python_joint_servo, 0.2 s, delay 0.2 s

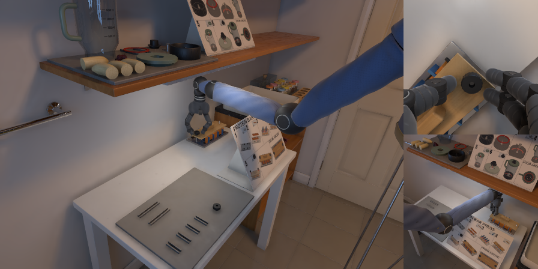R joints 32 19 26 57 -3 -92 -49, 834 -708 85, 1 -2 -100, 93 36 0, 38, tips 0 -31 177, 15 30 178, -15 29 178. Torso joints 931. Base. Camera 443 531 732, 25 -85 -46, -95 -31 6
arm.servo_j([0.565, 0.327, 0.453, 0.993, -0.060, -1.609, -0.855])
arm.gripper.move(0.038)
arm.move_thumb(0.000, -0.031, 0.177)
arm.move_index(0.015, 0.030, 0.178)
arm.move_middle(-0.015, 0.029, 0.178)
torso.move(0.931)
base.move(0.000, 0.000, 0.000)

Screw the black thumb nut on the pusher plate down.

arm.servo_j([0.585, 0.360, 0.507, 0.939, -0.517, -1.592, -1.429])
arm.move_index(0.015, 0.029, 0.178)
arm.move_middle(-0.015, 0.030, 0.178)
base.move(0.000, 0.000, -0.001)
